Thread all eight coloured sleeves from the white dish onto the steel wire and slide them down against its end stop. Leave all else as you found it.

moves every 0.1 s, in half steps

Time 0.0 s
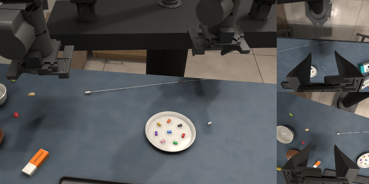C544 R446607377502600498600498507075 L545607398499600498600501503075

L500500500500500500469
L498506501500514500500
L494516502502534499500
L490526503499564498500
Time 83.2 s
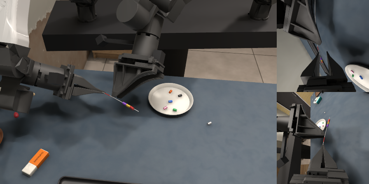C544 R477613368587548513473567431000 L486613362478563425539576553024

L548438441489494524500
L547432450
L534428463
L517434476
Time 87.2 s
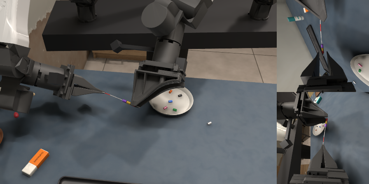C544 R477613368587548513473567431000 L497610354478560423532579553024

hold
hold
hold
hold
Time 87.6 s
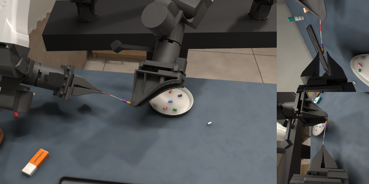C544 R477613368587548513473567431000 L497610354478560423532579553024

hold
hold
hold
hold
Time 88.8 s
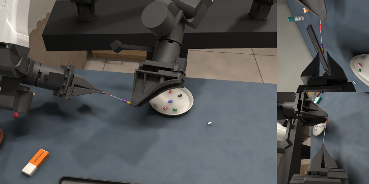C544 R477613368587548513473567431000 L497610354478560423532579553024

hold
hold
hold
hold
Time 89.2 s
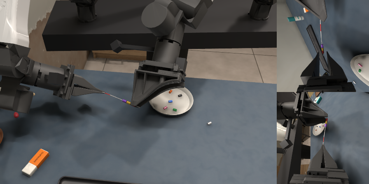C544 R477613368587548513473567431000 L497610354478560423532579553024

hold
hold
hold
hold
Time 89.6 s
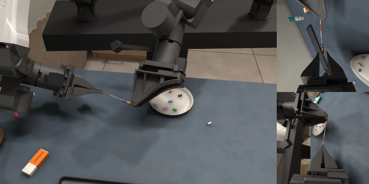C544 R477613368587548513473567431000 L497610354478560423532579553024

hold
hold
hold
hold
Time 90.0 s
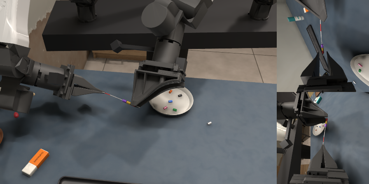C544 R477613368587548513473567431000 L497610354478560423532579553024

hold
hold
hold
hold
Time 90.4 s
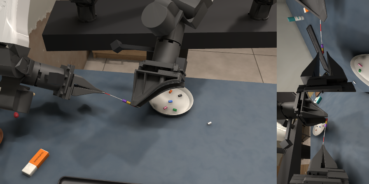C544 R477613368587548513473567431000 L497610354478560423532579553024

hold
hold
hold
hold
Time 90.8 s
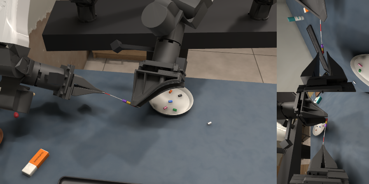C544 R477613368587548513473567431000 L497610354478560423532579553024

hold
hold
hold
hold
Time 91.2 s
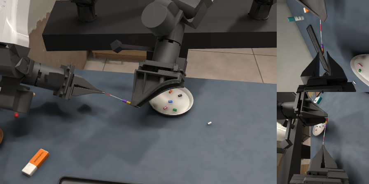C544 R477613368587548513473567431000 L497610354478560423532579553024

hold
hold
L515462506495504504503
L532446515494508502500
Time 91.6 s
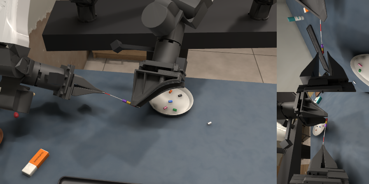C544 R477613368587548513473567431000 L497611354478561424533578553027

L547454534499526480500
L552466546505548458500
L541482552507570438500
L537516568514588422486
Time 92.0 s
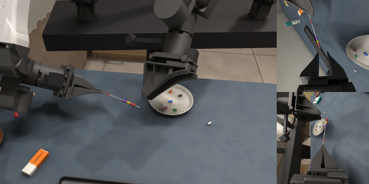C544 R477613368587548513473567431000 L504608358476565428553571546027

L533550586521602411500
L533562596524610409500
L540566601524618412500
L549578607528622413500
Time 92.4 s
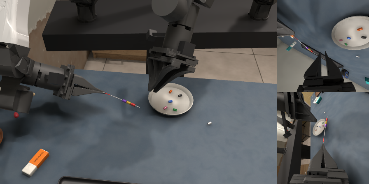C544 R477613368587548513473567431000 L506610366474575440586547522013

L560580611532626415500
L562570609534628421500
L557554597530622435500
L551546582527612448500
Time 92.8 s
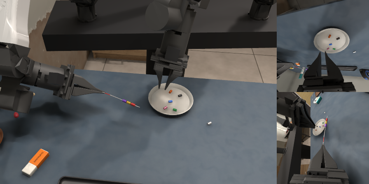C544 R477613368587548513473567431000 L514619378479590463595511471013

L549554574526592459500
L548568567527570466500
L538564554524548476500
hold
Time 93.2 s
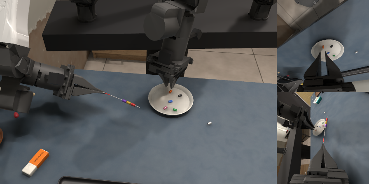C544 R477613368587548513473567431000 L519624384482595475583501445013

L520540535
hold
hold
hold
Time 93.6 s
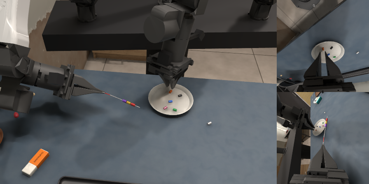C544 R477613368587548513473567431000 L520624384482596477581501441013

hold
hold
hold
hold
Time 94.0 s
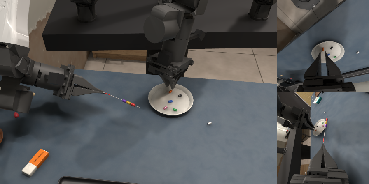C544 R477613368587548513473567431000 L520624384482596477581501441013

hold
hold
hold
hold
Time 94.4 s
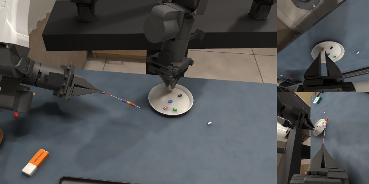C544 R477613368587548513473567431000 L520624384482596477581501441013

hold
hold
hold
hold
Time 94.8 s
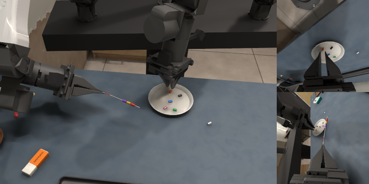C544 R477613368587548513473567431000 L520624385482596477581501441013

hold
hold
hold
hold
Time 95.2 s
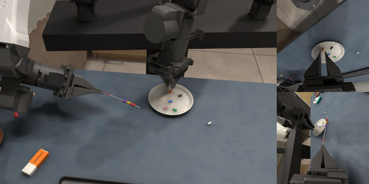C544 R477613368587548513473567431000 L520624385482596477581501441013

hold
hold
hold
hold
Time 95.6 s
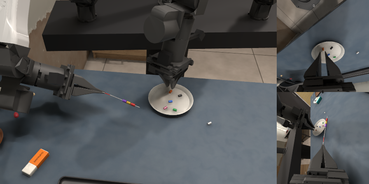C544 R477613368587548513473567431000 L520624385482596477581501441013

hold
hold
hold
hold
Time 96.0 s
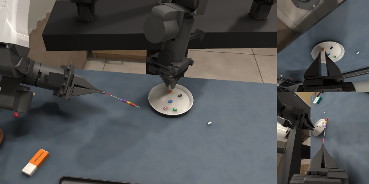C544 R477613368587548513473567431000 L520624385482596477581501441013

hold
hold
hold
hold
